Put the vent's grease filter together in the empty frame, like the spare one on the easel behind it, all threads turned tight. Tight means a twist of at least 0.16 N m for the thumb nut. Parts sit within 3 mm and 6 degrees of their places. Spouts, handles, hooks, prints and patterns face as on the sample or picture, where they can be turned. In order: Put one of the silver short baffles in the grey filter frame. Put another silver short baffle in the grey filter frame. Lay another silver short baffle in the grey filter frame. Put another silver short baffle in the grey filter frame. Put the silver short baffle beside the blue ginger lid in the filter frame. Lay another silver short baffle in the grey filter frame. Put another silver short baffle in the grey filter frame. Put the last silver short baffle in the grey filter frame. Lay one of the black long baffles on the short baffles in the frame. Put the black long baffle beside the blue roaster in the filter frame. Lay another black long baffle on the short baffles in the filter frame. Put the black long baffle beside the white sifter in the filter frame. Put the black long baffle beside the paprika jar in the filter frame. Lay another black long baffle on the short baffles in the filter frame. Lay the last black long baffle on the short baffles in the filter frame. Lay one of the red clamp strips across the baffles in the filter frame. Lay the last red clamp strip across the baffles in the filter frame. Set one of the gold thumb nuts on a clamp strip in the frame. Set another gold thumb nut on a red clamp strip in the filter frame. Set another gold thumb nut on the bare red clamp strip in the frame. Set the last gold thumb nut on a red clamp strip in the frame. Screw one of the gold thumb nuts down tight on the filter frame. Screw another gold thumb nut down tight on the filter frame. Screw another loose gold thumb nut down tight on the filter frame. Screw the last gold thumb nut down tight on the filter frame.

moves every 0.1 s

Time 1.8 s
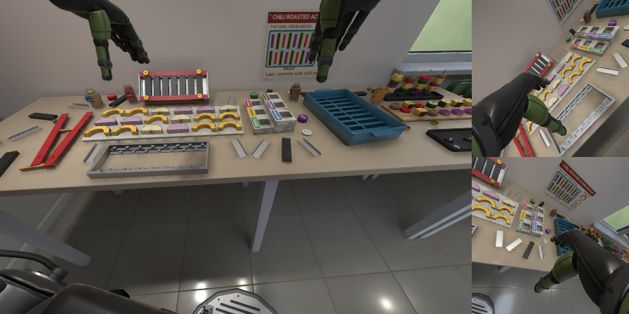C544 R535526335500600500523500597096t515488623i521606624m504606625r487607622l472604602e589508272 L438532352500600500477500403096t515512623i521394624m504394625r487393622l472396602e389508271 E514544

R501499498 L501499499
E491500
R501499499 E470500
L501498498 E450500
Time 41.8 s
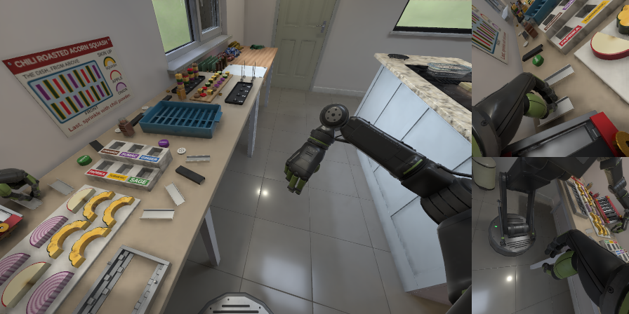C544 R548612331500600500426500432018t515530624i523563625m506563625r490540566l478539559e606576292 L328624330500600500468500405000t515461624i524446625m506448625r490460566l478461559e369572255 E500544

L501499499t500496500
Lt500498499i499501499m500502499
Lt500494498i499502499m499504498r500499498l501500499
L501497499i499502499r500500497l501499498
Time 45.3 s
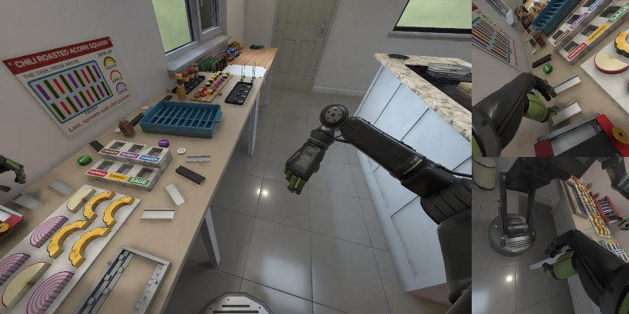C544 R548612331500600500426500432018t515530624i523563625m506563625r490540566l478539559e606576292 L328609330500600500468500405018t515470625i524436625m506437626r490459565l478461559e368566254 E500544

L501522498r500501501l501500500
L501514498r500501501
L501506498
L501501499
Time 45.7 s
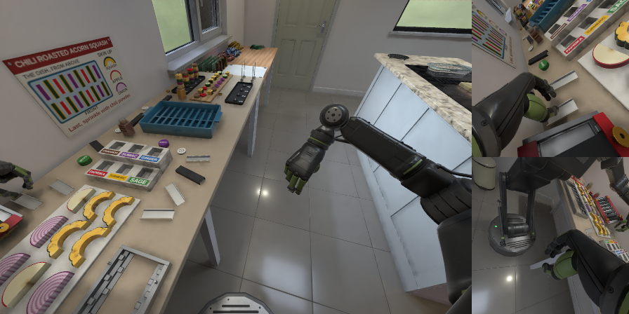C544 R548612331500600500426500432018t515530624i523563625m506563625r490540566l478539559e606576292 L327615329501600500468501405018t515470625i524436625m506437626r490460566l479461559e368569254 E500544

hold
hold
hold
L505504497500499501500
L509510495
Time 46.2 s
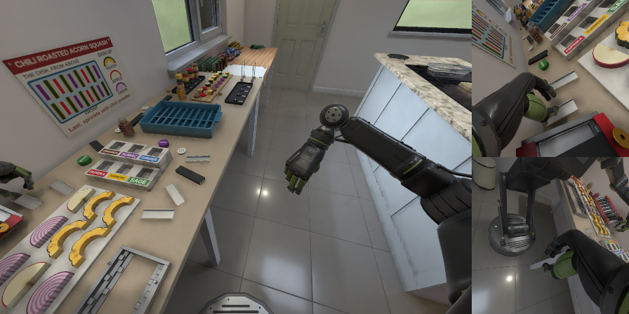C544 R548612331500600500426500432018t515530624i523563625m506563625r490540566l478539559e606576291 L328616329500600500469500405018t515470625i524436625m506437626r490460566l479461559e367569252 E500544

L509512495500499500500
L506512497500499500500t500494500i500505500m500506500
L503511498
L501509499t500494500i500505500m500506500
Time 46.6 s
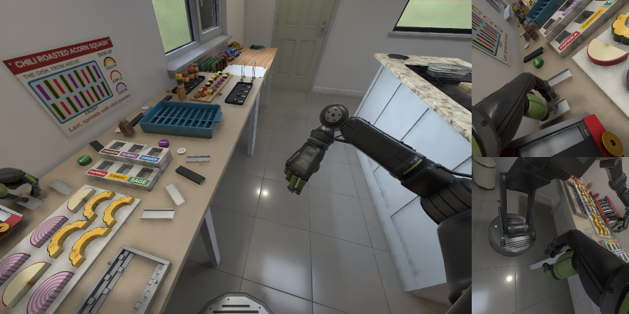C544 R548612331500600500426500432018t515530624i523563625m506563625r490540566l478539559e606576292 L330622328500600500470500405010t515466625i524440625m506441626r490460566l479461559e367569248 E500544

L501505499t500495500i500505500m500506500
Lt500495500i500505500m500506500
Lt500495500i500506500m500505500
Lt500498500i500503500m500502499
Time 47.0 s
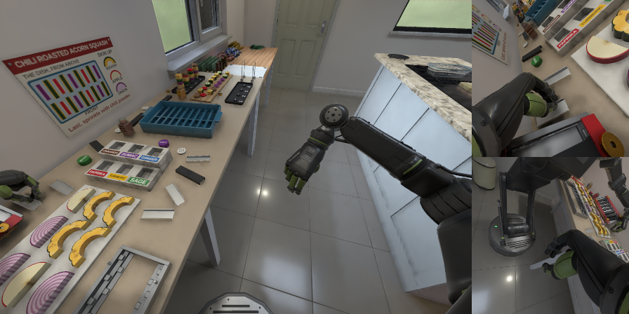C544 R548612331500600500426500432018t515530624i523563625m506563625r490540566l478539559e606576292 L330624328500600500470500405000t515460625i524446626m506448626r490460566l479461559e367570248 E500544

L501499499t500494498i499504499m500504498r500500499
Lt501489496i498505498m500506497r500500497l500500498
Lt501485494i498507497m499507496l501500497
Lt500495498i499503499m500503499r500500497
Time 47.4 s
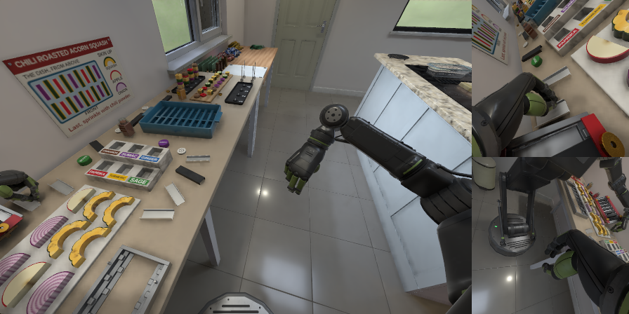C544 R548612331500600500426500432018t515530624i523563625m506563625r490540566l478539559e606576292 L330624328500600500470500405000t516457624i523449625m506450625r490460563l479461558e367570249 E500544

Lt500495498r500500497l501500497
Lt501490496i499505498m500505498r500500497
Lt501487495i499506497m499507496r500500497l500500498
Lt501487495r500499497l500499498
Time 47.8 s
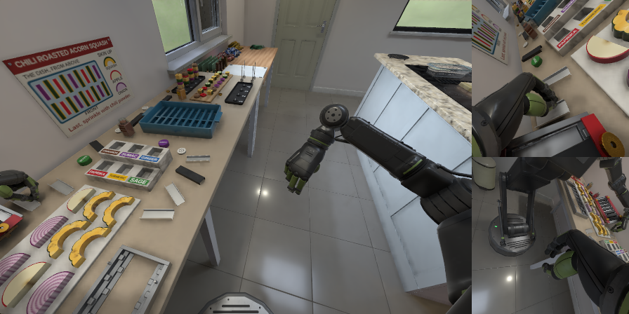C544 R548612331500600500426500432018t515530624i523563625m506563625r490540566l478539559e606576292 L330624328500600500470500405000t515457624i524449625m506450625r490460560l479461554e367570249 E500544

Lm499506497l500499498
Lr500499498l500499498
Lt501491497i498504499m500504498r500499498l500499498
Lt500496499i499502500m500502499
L501497499t500500499i500499500m500498500r500500501l500500501
Lt500508500i501493500m500491500r500501504l500501503
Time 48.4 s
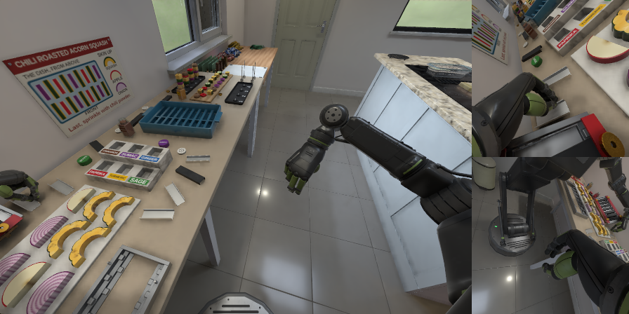C544 R548612331500600500426500432018t515530624i523563625m506563625r490540566l478539559e606576292 L330624328500600500470500405000t515457624i524448625m506450625r491459557l478459552e367570249 E500544

L501497498t500513501i501488501m500487501r500501508l501502507
L501497498i500491500m500489500l500501506
L501497499
L502495499r499500502l500500502
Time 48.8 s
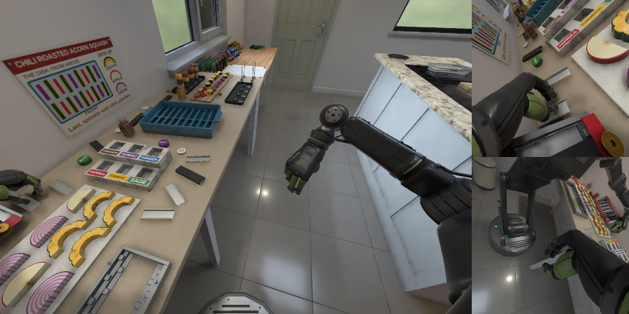C544 R548612331500600500426500432018t515530624i523563625m506563625r490540566l478539559e606576292 L330623328500600500470500405017t515469625i524438625m506437625r491460565l478461558e367570248 E500544

L502487499
L501478499r500500501
L503474498
L506476497
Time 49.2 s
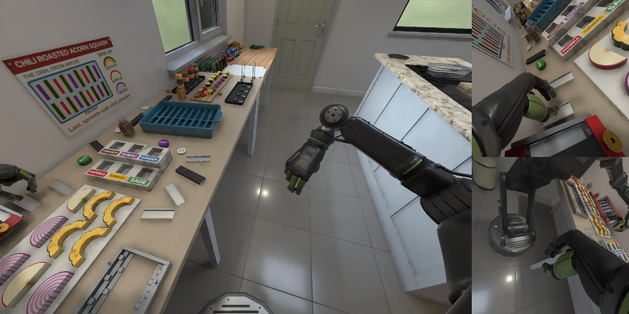C544 R548612331500600500426500432018t515530624i523563625m506563625r490540566l478539559e606576292 L331616328500600500470500405018t516470625i524437625m506436625r490460566l479461560e366567247 E500544

L505489497
L503503497
L502506498
L501502499
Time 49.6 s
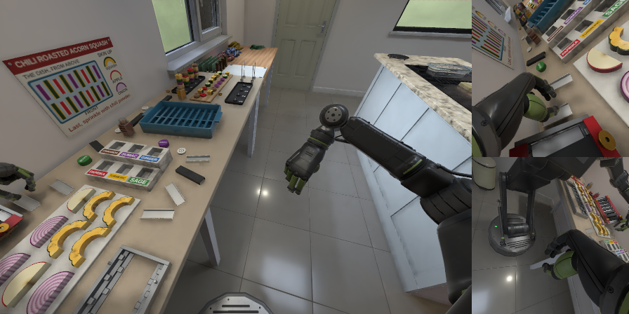C544 R548612331500600500426500432018t515530624i523563625m506563625r490540566l478539559e606576292 L332615328500600500470500405018t516470625i524437625m506436625r490460566l479461560e366566245 E500544

hold
hold
hold
L499505498500501500500
L496512497500503500500
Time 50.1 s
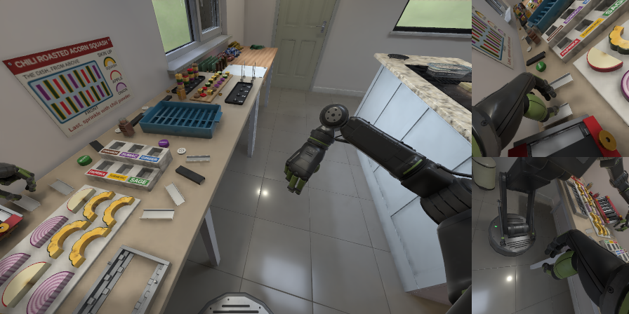C544 R548612331500600500426500432018t515530624i523563625m506563625r490540566l478539559e606576292 L331616327500600500469500405018t516470625i524437625m506436625r490460566l479461560e366566246 E500544

L497515498
L499513499500502500500t499494499i500504500m500504500
L501511499
L501508498t500494500i500505500m500504500
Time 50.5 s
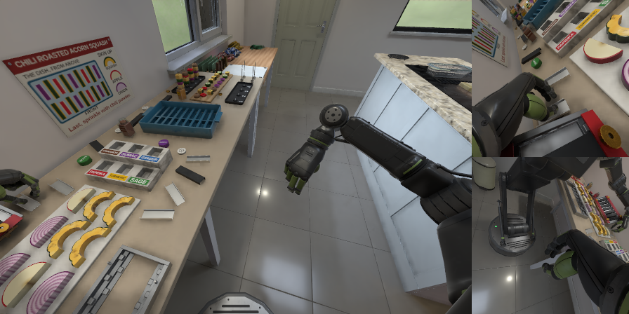C544 R548612331500600500426500432018t515530624i523563625m506563625r490540566l478539559e606576292 L330622327500600500466500406011t515466624i524440625m506439625r490460566l479461560e367570249 E500544

L501505498t500496500i500505500m500504500
Lt500497500i500505500m500504500
Lt500496500i500505500m500504500
L502499499t500496500i500505500m500504500
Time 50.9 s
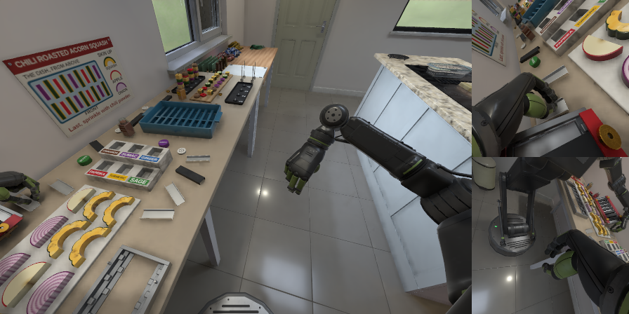C544 R548612331500600500426500432018t515530624i523563625m506563625r490540566l478539559e606576292 L330624327500600500466500406001t515461624i524446625m506444625r490460566l479461560e367571249 E500544

Lt500496500m500504500
Lt500497500m500504500
Lt500495498i499503499m500501499
Lt501493497r500500498l500499498
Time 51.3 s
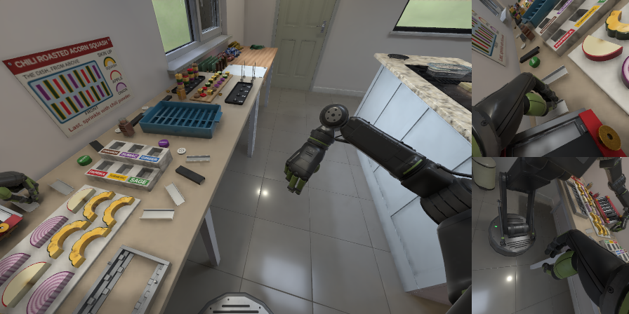C544 R548612331500600500426500432018t515530624i523563625m506563625r490540566l478539559e606576292 L330624327500600500466500406000t515458624i524449626m506448625r490460566l479461560e367571249 E500544

L501496499t501492497i498504498m500502498r500500497l501500497
L501485499i499505498m500503499r500500497l501500497
L501470499r500500497l500500498
L501452499t501492498i499505499m500503499l500499498
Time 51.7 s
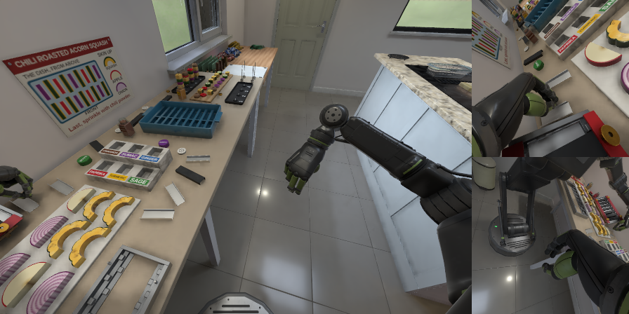C544 R548612331500600500426500432018t515530624i523563625m506563625r490540566l478539559e606576292 L330615327500600500466500406000t515456624i524450625m506448625r490460562l479461556e367569248 E500544

L502438500t501491497i498505498r500499498l500499498
L502434500t501490496m500504498r500499498l500499498
L502435500t502489496i498506497m499505498r500499497l500499498e502485518
L502444500500500499500t502488496l500499498
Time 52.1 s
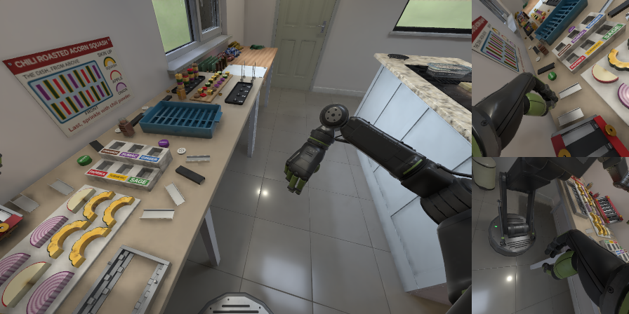C544 R548612331500600500426500432018t515530624i523563625m506563625r490540566l478539559e606576292 L330588327500600500466500406000t515455623i524450625m506448625r490459559l478459553e367562252 E500544

L501454499t501491497i498505498m500504498r499499497l500499498
L502467500t501498500i499502500m501500500l500499498
L502478499t501498499r500499500l501500500
L501489499t500498499m500501500r500500502l501501502
